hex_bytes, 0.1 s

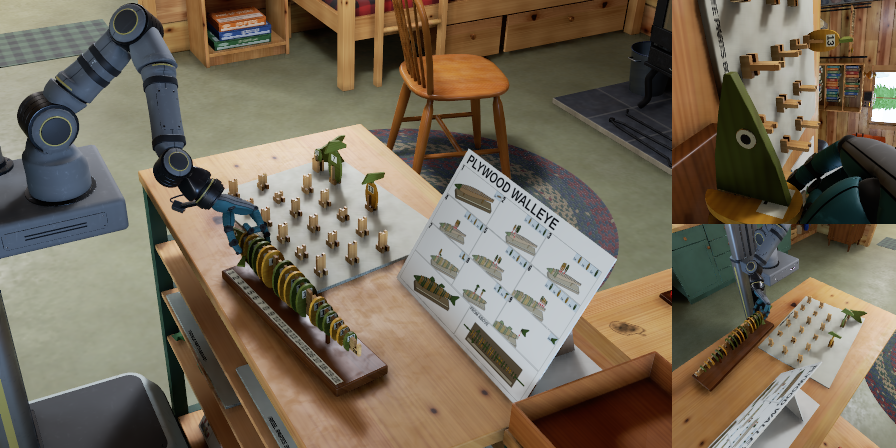R -165 974 1467, 35 75 -55, 83 1 55, 35, tips 12 7 104, 13 72 105, 6 36 62. Base. Camera 1059, 0 53 85, 100 0 0

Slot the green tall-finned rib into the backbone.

79481777180080080098A7FE8308007FF7E0800800800800800800800
